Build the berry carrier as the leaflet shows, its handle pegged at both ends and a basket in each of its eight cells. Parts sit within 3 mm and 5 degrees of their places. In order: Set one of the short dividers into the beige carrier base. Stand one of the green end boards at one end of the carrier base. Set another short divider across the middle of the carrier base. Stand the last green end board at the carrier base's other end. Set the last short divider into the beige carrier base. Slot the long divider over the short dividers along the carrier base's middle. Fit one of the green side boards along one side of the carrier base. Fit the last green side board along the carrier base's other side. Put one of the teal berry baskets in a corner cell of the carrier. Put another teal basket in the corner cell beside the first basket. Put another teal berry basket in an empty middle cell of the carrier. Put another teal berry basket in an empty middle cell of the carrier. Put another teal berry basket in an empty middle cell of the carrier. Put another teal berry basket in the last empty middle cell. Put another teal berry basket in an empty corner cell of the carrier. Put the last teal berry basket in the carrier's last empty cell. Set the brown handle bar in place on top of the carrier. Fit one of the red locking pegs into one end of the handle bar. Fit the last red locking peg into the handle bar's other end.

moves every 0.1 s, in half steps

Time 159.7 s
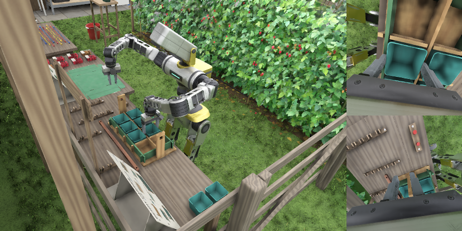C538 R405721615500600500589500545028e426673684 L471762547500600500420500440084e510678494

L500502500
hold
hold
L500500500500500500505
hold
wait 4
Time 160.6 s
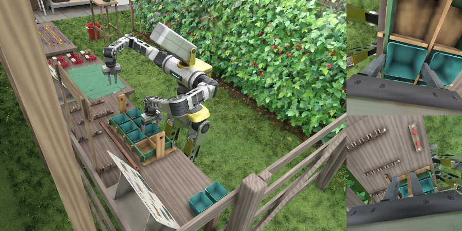C538 R405721615500600500589500545028e426673684 L471762547500600500420500440089e510677494

L500482500
L501460498
L505434491498500499500
L511414481499500497506
L518412464499500497500
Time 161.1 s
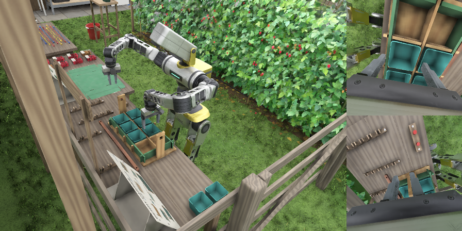C538 R405721615500600500589500545028e426673684 L472749545500600499420500440095e515670492

L527418449497500498500
L536428433497500498500e578464475
L542440425498502496500e588472474
L546452418496502495500e593486474
L548460412495500497500e591498481
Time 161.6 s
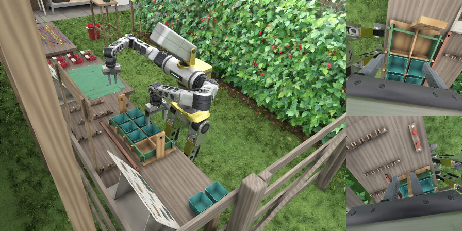C538 R405721615500600500589500545028e426673684 L482730526502600497419500441095e537662485

L547470409495500497500e590506484
L550476409496500495500e585514488
L551482407496500495500e582516494
L549488406495500497500e576516500
L549492406493500496500
